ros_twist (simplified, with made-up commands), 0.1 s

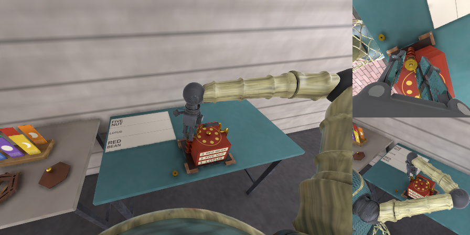R 565 -161 189, 1 0 -100, 81 -59 1, 36. Base. Head -10 41. Camera 133 -15 694, 74 -13 -66, -17 -98 0

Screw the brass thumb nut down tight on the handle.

twist: {linear: {x: 0.000, y: 0.000, z: 0.000}, angular: {x: 0.00, y: 0.00, z: 0.00}}
gripper: {position: 0.002}
cmd_vel: {linear: {x: 0.000, y: 0.000}, angular: {z: 0.00}}
head: {pan: 0.00, tilt: 0.00}
